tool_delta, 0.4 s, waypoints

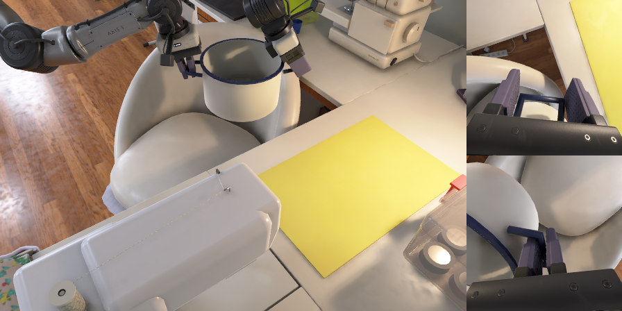R -112 487 767, 21 98 2, -98 21 -8, 10. L 166 477 789, 56 83 4, 7 0 -100, 62. Base. Camera 1397, 0 72 69, 100 0 0

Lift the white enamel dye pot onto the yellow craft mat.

R501498499500500500491 L501501499500500499490 B607499501
